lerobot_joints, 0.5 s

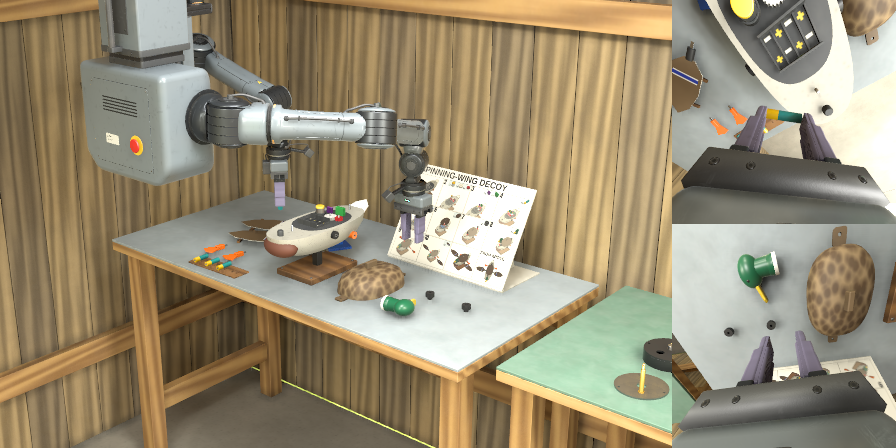R joints 87 50 -104 76 -74 2 117, 538 -400 982, 0 0 -100, 1 100 0, 33. L joints 102 7 -114 98 -66 9 -43, 432 -1 1030, 0 0 -100, -69 -72 0, 48. Torso joints 765. Base. Camera -1512 -1988 1941, 70 63 -34, 67 -74 -1
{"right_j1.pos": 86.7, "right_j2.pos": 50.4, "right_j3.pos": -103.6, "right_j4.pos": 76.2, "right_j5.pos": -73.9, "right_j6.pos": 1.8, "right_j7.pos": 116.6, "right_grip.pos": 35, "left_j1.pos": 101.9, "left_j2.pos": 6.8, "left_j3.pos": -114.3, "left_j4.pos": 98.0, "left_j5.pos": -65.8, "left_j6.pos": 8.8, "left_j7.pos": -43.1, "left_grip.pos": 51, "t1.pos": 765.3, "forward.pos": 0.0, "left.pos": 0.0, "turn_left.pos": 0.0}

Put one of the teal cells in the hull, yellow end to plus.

{"right_j1.pos": 86.7, "right_j2.pos": 50.4, "right_j3.pos": -103.6, "right_j4.pos": 76.2, "right_j5.pos": -73.9, "right_j6.pos": 1.8, "right_j7.pos": 116.6, "right_grip.pos": 35, "left_j1.pos": 102.7, "left_j2.pos": -7.0, "left_j3.pos": -121.4, "left_j4.pos": 78.1, "left_j5.pos": -59.4, "left_j6.pos": 18.6, "left_j7.pos": -85.4, "left_grip.pos": 40, "t1.pos": 765.3, "forward.pos": 0.1, "left.pos": 0.0, "turn_left.pos": 0.0}
